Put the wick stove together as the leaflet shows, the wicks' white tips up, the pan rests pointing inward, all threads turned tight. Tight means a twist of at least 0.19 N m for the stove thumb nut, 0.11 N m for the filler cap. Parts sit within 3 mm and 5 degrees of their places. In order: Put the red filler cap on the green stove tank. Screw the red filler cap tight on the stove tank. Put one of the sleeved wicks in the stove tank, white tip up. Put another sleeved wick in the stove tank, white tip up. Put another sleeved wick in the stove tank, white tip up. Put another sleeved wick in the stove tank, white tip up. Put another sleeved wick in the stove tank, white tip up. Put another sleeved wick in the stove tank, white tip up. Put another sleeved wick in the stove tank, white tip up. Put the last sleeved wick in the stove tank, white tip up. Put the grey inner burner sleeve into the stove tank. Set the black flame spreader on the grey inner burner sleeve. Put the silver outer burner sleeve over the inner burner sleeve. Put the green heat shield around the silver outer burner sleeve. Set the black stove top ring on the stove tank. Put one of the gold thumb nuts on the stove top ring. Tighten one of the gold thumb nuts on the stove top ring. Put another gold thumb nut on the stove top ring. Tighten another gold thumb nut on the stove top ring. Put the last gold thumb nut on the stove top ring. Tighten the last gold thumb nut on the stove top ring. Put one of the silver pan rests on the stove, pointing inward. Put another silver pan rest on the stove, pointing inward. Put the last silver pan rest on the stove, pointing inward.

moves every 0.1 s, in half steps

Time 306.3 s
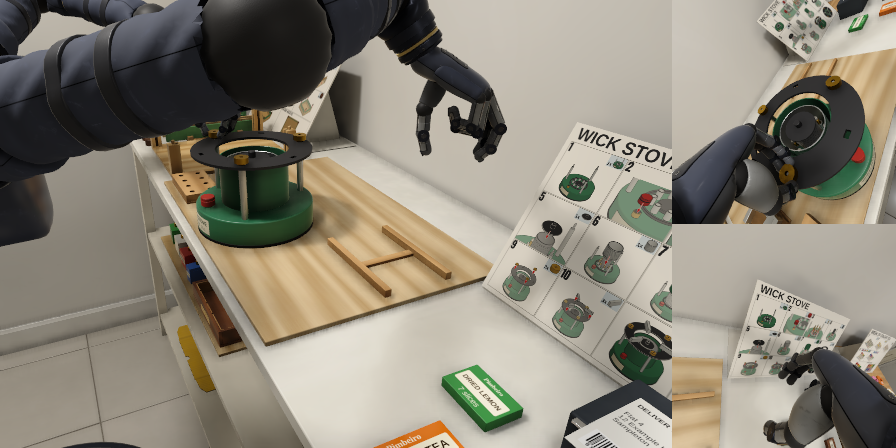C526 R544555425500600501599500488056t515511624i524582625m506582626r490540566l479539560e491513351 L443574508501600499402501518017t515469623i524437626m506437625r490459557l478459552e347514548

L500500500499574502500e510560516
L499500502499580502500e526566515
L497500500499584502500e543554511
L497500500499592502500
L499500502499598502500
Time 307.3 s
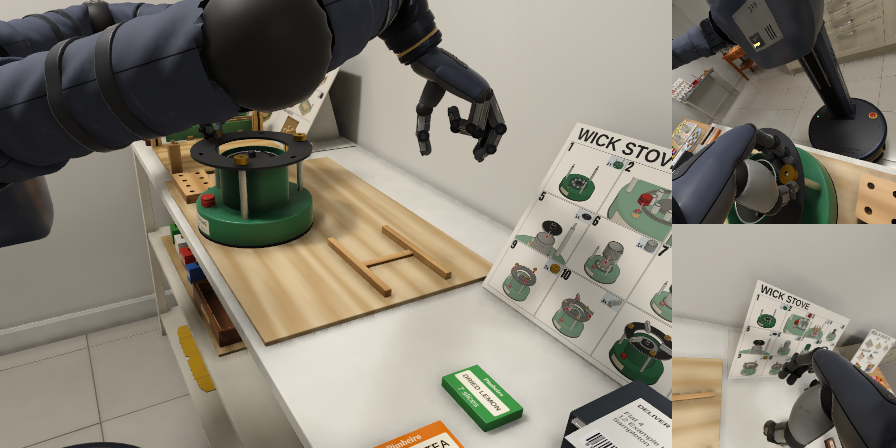C526 R544555425500600501599500488056t515511624i524582625m506582626r490540566l479539560e491513351 L443574508499600499525502597018t515470624i524438626m506437625r490457556l478458551e379529547

L499500502500520500500t501493498
hold
hold
L499500502502498501500t501494499i500504499m500503499
L499500502502490501500t500498500i500501500m500501500
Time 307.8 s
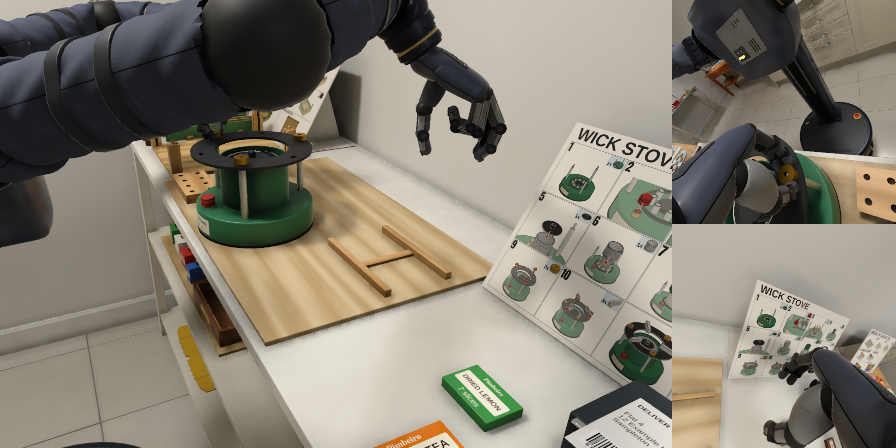C526 R543555425500600501599500488056t515511624i524582625m506582626r490540566l479539560e491513351 L443574508498600499541501591018t515471624i524438625m506437625r490457556l478458551e382528546

L499500502500456500500t500501500i500499500m500499500
L497500500500418500500t500502500i499498500m500498500e426496520
L496500502500402500500t500503500i499497500m500497500
L497498500500400500500t501503500i500497500m500497500
L498498499500398497500t501501500e407490508
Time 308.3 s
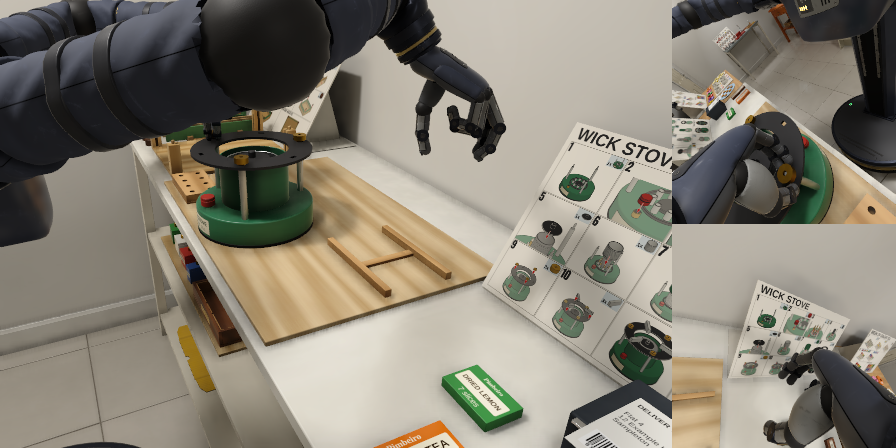C526 R543555425500600501599500488056t515511624i524582625m506582626r490540566l479539560e491513351 L442574508498600499472500596026t515474624i523434626m506433625r490457556l478458551e364528550

L500498497500400497500
L498498499498408499500
L498500499498416499500i500499500m500499500r500501502l500501502e448478495
L500500497500420497500t500501500r500503504l500501503
L501498496501422498500i500499500r500503504
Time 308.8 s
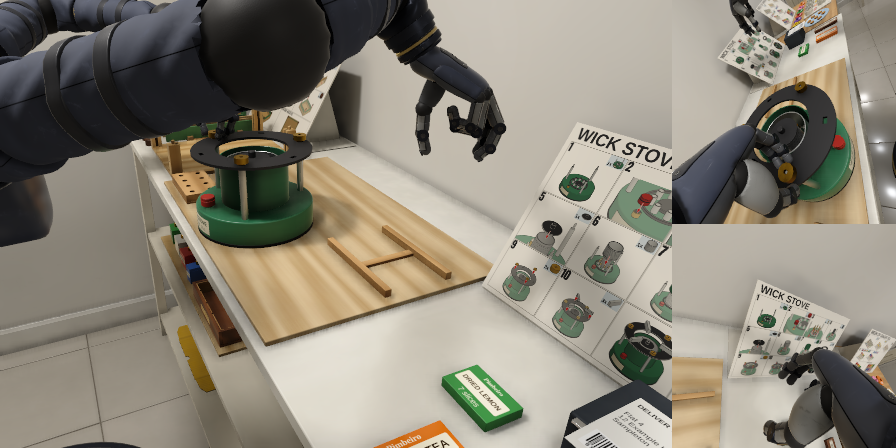C526 R543555425500600501599500488056t515511624i524582625m506582626r490540566l479539560e491513351 L442574508500600498409501542027t515474624i524432626m506432625r490459558l478459553e347523550

L500498497500422500500r500502503l501503503
L500498497500422500500r500500502l501502503e514470496
L501500498500420500500r500500502l500500503
L501500498500414500500r500500502l500500503
L503500500500406500500r500500502e581456487
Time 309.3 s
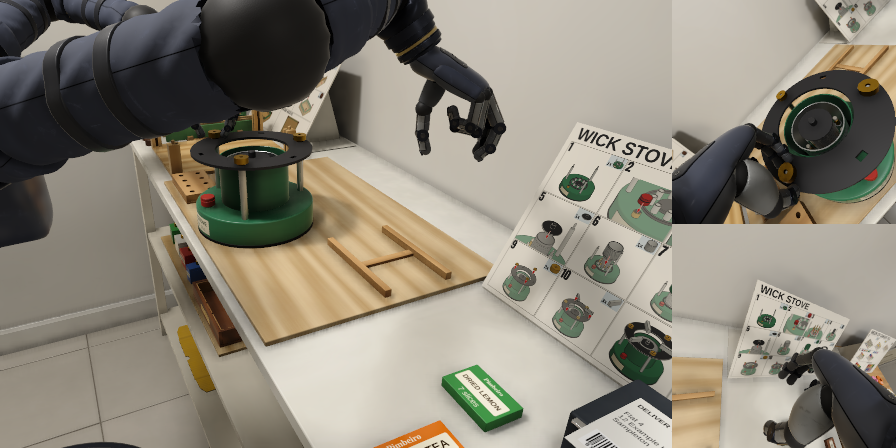C526 R543555425500600501599500488056t515511624i524582625m506582626r490540566l479539560e491513351 L442574508501600499405501468028t515475624i524432626m506431625r490460563l478460557e353516549

L503500500500402500500r500500502
L501500498500400500500r500500502l501500501e612454468
L501500498502398501500
L503500500500398503500r500499502l500500501e609472456
L501500498500400503500e594474452
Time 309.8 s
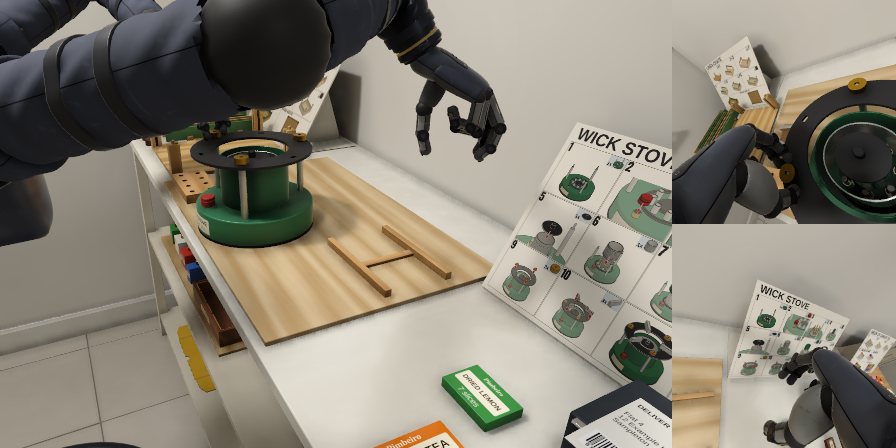C526 R543555425500600501599500488056t515511624i524582625m506582626r490540566l479539560e491513351 L443574508503600500470501405028t515475624i524432626m506431625r490460565l479461559e381505540

L500502500500400503500e579460442
L500500500500398503500e565446434
L500498500499398502500e552452437
L501498498499418502500e536470454
L500500500500458500500
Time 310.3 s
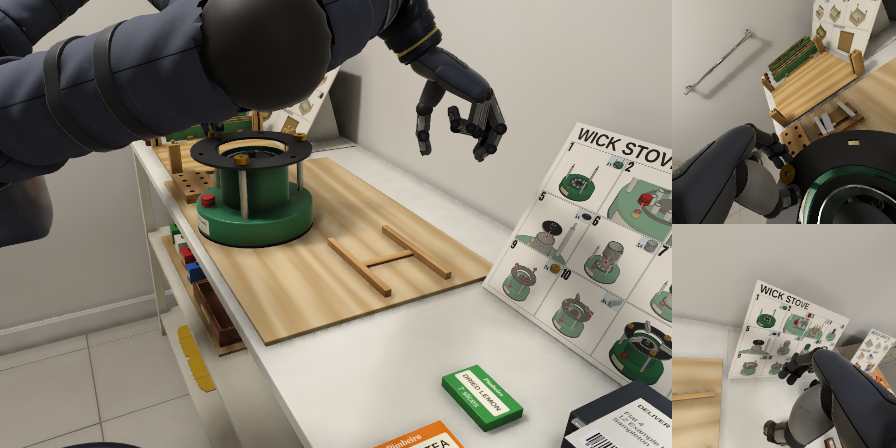C526 R543555424500600501599500488056t515511624i524582625m506582626r490540566l479539560e491513351 L443574508501600502556501417028t515475624i524432626m506431625r490459566l478461559e397494525

hold
hold
hold
L501500498499502502500t500496500i500506500m500505500
L501500498499504502500
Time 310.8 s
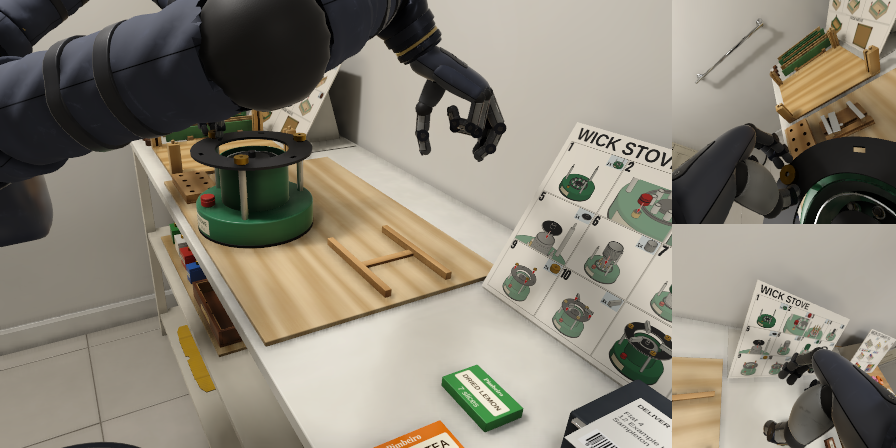C526 R543555425500600501599500488056t515511624i524582625m506582626r490540566l479539560e491513351 L443574508500600502560501420026t515474624i524433626m506433625r490459566l478461559e398494525

L500500500500504500500t500496500i500506500m500505500
Lt500496500i500501500m500505500
L498500499500504500500t500498499i500503499m500501499
L500500500500512500500t500492498i499505498m500503498r500500498l501500498
L500500500500548500500t500491497i499506498r500500497
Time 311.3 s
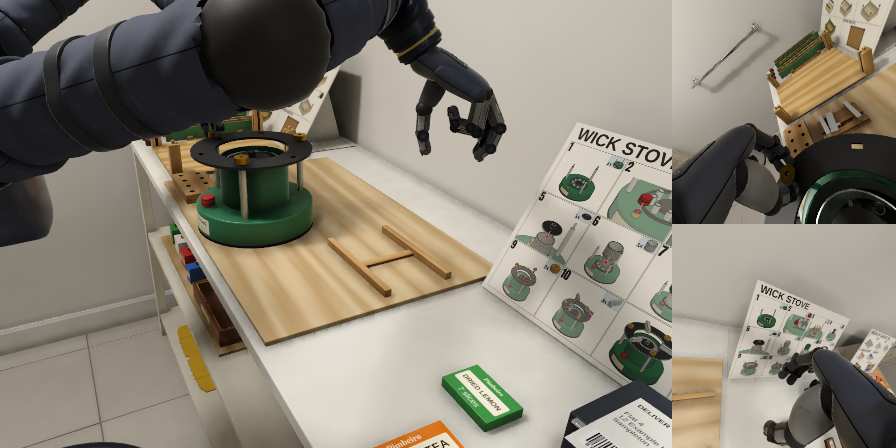C526 R543555425500600501599500488056t515511624i524582625m506582626r490540566l479539560e491513351 L443574508500600502555501417019t515471624i524437626m506437625r490459566l479461559e397494525

L498500499500586500500l501500497e458486521
L497498500500604500500i499506498m500504499r500500497
L497498500500608500500t501490498i499507498r500500497l501500497
L497498500498608499500t501489497i499508498m500505498r500500497e409510548
L497498500498608499500t501487497i499509498r500500497l500500498
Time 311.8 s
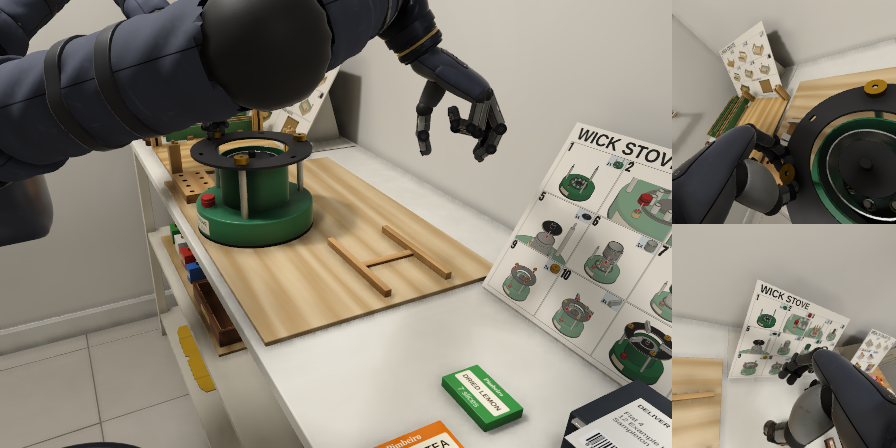C526 R544555425500600501599500488056t515511624i524582625m506582626r490540566l479539560e491513351 L443574508501600500466501406018t516470624i524437625m506438625r491460561l480461555e380494535

L497498500501608498500r500500497l500500498
L497500500501606498500t500488497e386550545
L497500500498596499500r499499498l500499498
L498498499498588499500
L497500500500582500500e439536513
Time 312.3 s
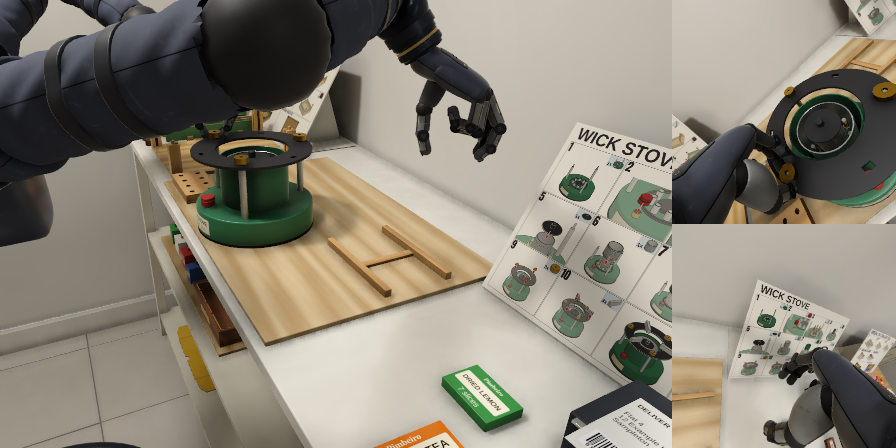C526 R543555425500600501599500488056t515511624i524582625m506582626r490540566l479539560e491513351 L443574508501600499404501473017t515469624i525436626m506437625r490459558l479460552e353506545

L499500502500576500500i498510497m500506498r500499499l500499499
L499500502497570500500e475542513
L499500502497568500500e488560519
L499500502497572500500t501489497r500499499l500499500e504564518
L499500502497574500500e516562515
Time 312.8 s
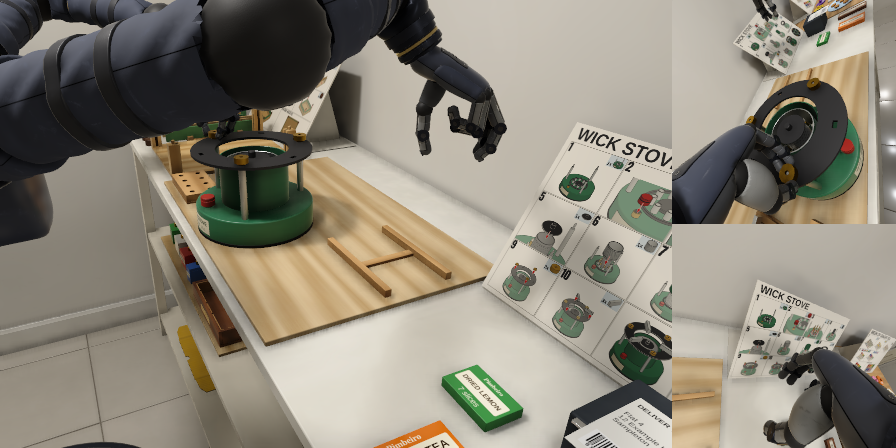C526 R543555425500600501599500488056t515511624i524582625m506582626r490540566l479539560e491513351 L443574508500600499409501541017t515469624i525436626m506437625r490458556l478459551e347518549

L499500502500580500500e534554512
L499500502500592500500
L499500502499600502500
L499500502499606502500
L499500502500608503500
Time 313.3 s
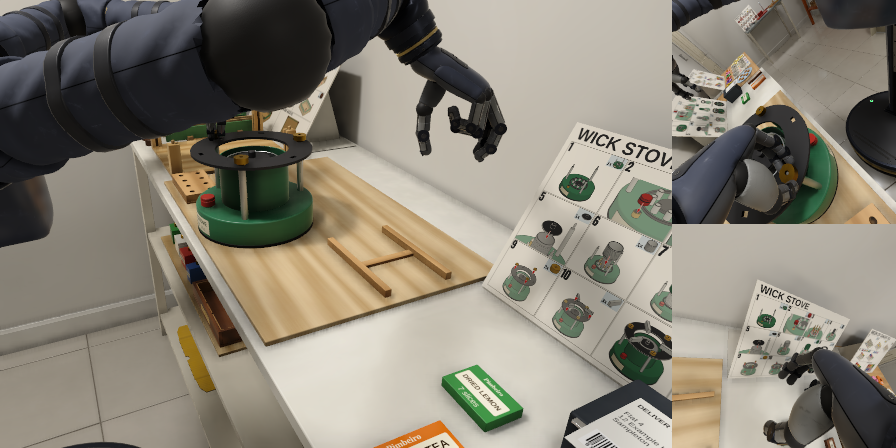C526 R544555425500600501599500488056t515511624i524582625m506582626r490540566l479539560e491513351 L443574508500600499473501596017t515469624i525436626m506437625r490458556l478458551e363528550

L500500500500608503500e602502481
L500500500499592502500
L497500500499550502500
hold
hold
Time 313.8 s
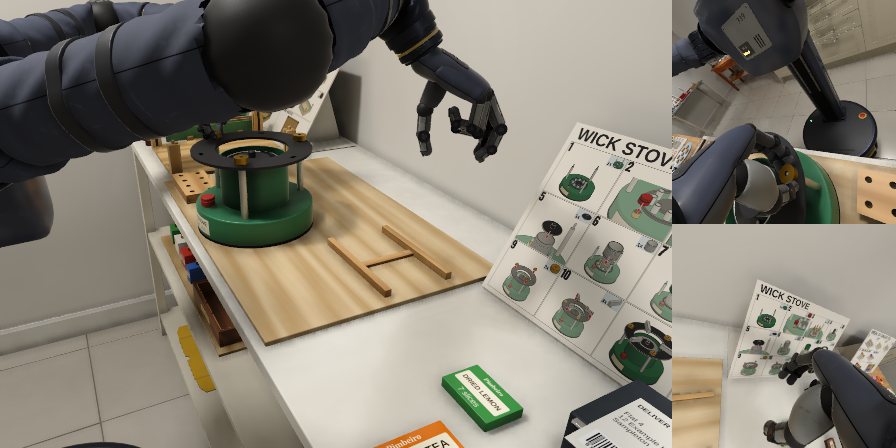C526 R544555425500600501599500488056t515511624i524582625m506582626r490540566l479539560e491513351 L443574508499600499536502593017t515470624i524437626m506438625r490458556l478458551e380529547

L499500502t503488497r500499500
Lt502493498i499505498m500503499
Lt500499500i500501500m500501500r500501500
L499500502500480500500t500501500i500499500m500499500r500501500
L496500502502440501500t500502500i500498500m500497500e445494515
